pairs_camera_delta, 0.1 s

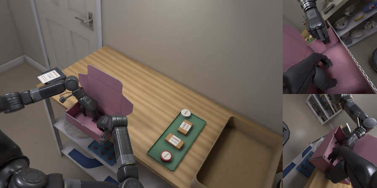R -176 194 1185, 11 52 85, -83 -43 36, 29, tips 15 26 123, 24 70 125, 6 70 124, -10 41 61, -21 40 55. L -292 128 1281, -9 70 71, -89 -38 27, 44, tips 15 -17 125, 24 -76 126, 6 -76 126, -10 -40 66, -22 -39 59. Base. Camera 1893, 9 -71 -70

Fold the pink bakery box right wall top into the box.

R: position x=+3 y=+5 z=+3 rotation rx=+0.4 ry=+1.8 rz=-0.9 grip=-6 thumb thumb_x=+1 thumb_y=+3 thumb_z=+0 index index_x=-1 index_y=-4 index_z=-1 middle middle_x=+0 middle_y=-1 middle_z=+0 ring ring_x=+0 ring_y=+0 ring_z=+0 little little_x=+0 little_y=+0 little_z=+0 | L: position x=-3 y=+11 z=+10 rotation rx=+0.1 ry=-0.5 rz=+0.5 grip=-15 thumb thumb_x=-1 thumb_y=-6 thumb_z=+0 index index_x=-1 index_y=-4 index_z=+0 middle middle_x=+0 middle_y=+0 middle_z=+1 ring ring_x=+0 ring_y=+0 ring_z=+0 little little_x=+0 little_y=+0 little_z=+0 | base forward=+0 left=+0 turn_left=+0.0
